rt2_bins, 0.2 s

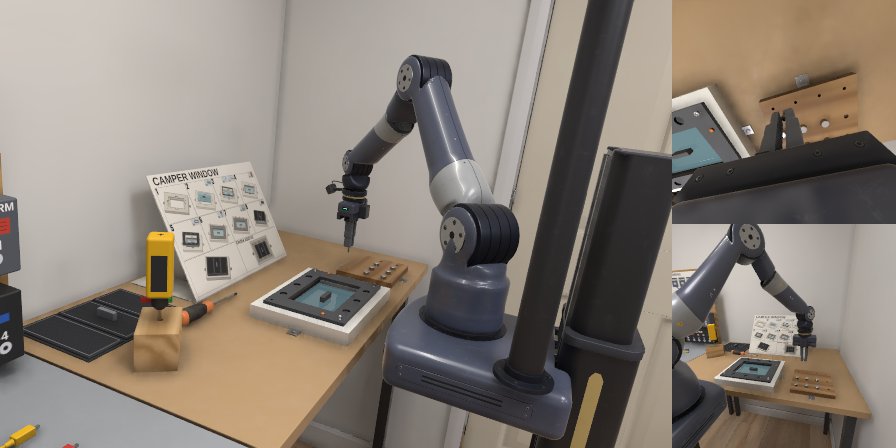R 436 -339 90, -1 -1 -100, 1 -100 1, 8. Base. Camera -28 899 481, 37 -90 -25, -91 -40 11

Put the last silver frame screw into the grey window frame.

0 131 164 128 128 128 128 255 128 128 128
